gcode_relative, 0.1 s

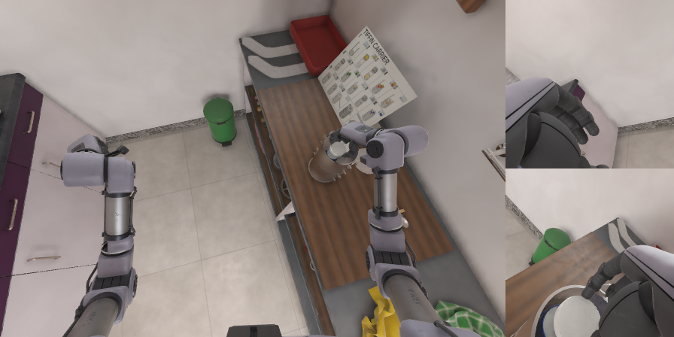R 527 -322 243, 1 1 -100, 89 46 2, 34, tips 14 12 124, 23 77 125, 5 45 65, -12 42 58, -28 39 52. L 499 460 295, 18 18 -97, -71 -66 -26, 32, tips 16 -23 125, 23 -71 125, 5 -70 125, -13 -71 122, -33 -72 109. Base. Camera 216 -2 856, 36 -1 -93, -3 -100 0

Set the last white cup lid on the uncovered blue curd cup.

T1 G91 G1 X-0.2 Y0.9 Z-0.1 A0.0 B0.0 C0.0 S18.8
T2 G91 G1 X0.0 Y0.0 Z0.0 A0.0 B0.0 C0.0 S32.7
